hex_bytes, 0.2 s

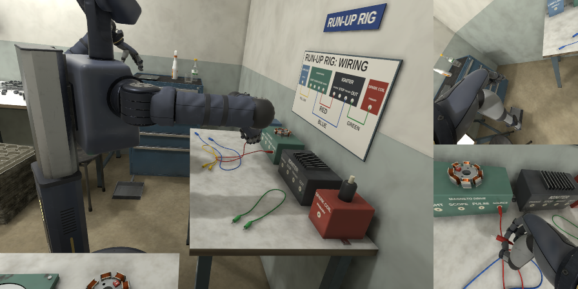R 191 406 1051, -3 92 38, 88 20 -42, 1, tips 18 35 106, 19 56 108, 7 45 62, -10 43 56, -22 42 51. L -446 176 1383, 0 100 0, -74 0 -67, 96, tips 15 12 123, 21 -106 124, 4 -106 125, -13 -107 122, -28 -104 102. Base. Camera 494, 4 38 92, 99 -11 0

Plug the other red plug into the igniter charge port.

76B89A7AE7CF85C9A4FFF800800800800800800800800800800800800800800800800800800800800800000800800800800800800800800800800800800800800800800800800
